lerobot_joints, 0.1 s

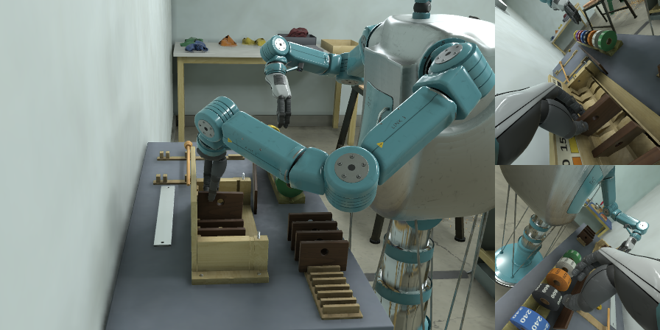R joints -8 65 18 120 105 -91 -65, 292 -343 174, 0 0 -100, -2 100 0, 40, tips 15 19 124, 24 74 125, 6 74 125. L joints 54 27 -44 86 75 -79 -49, 508 104 131, 9 1 -100, -6 100 0, 6, tips 15 -35 125, 24 -56 126, 6 -56 125. Torso joints 383. Base. Camera 531 1236 601, -8 -94 -34, -100 8 3
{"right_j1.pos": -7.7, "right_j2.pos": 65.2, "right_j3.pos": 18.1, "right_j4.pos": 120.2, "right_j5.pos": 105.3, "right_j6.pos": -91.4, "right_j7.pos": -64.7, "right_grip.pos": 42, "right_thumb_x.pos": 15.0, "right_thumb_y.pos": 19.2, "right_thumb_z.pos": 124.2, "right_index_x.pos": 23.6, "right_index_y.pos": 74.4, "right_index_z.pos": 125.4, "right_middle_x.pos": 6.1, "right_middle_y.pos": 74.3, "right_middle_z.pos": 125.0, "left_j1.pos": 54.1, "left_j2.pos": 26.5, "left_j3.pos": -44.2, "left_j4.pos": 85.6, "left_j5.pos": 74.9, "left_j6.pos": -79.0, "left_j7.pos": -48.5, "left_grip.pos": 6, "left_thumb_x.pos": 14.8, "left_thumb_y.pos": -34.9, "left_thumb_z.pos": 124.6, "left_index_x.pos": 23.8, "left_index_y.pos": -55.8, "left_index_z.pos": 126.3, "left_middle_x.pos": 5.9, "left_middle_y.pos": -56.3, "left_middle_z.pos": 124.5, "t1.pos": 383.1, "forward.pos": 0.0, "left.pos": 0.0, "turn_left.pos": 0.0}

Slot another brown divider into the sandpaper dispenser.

{"right_j1.pos": -7.3, "right_j2.pos": 65.4, "right_j3.pos": 17.7, "right_j4.pos": 120.0, "right_j5.pos": 105.4, "right_j6.pos": -91.3, "right_j7.pos": -64.7, "right_grip.pos": 42, "right_thumb_x.pos": 15.2, "right_thumb_y.pos": 19.7, "right_thumb_z.pos": 124.4, "right_index_x.pos": 23.6, "right_index_y.pos": 74.6, "right_index_z.pos": 125.4, "right_middle_x.pos": 6.0, "right_middle_y.pos": 74.9, "right_middle_z.pos": 125.2, "left_j1.pos": 54.0, "left_j2.pos": 26.4, "left_j3.pos": -44.4, "left_j4.pos": 84.7, "left_j5.pos": 74.8, "left_j6.pos": -78.7, "left_j7.pos": -49.2, "left_grip.pos": 0, "left_thumb_x.pos": 15.8, "left_thumb_y.pos": -43.9, "left_thumb_z.pos": 122.6, "left_index_x.pos": 22.8, "left_index_y.pos": -49.8, "left_index_z.pos": 124.3, "left_middle_x.pos": 5.9, "left_middle_y.pos": -53.4, "left_middle_z.pos": 123.5, "t1.pos": 382.7, "forward.pos": 0.3, "left.pos": 0.0, "turn_left.pos": 0.0}
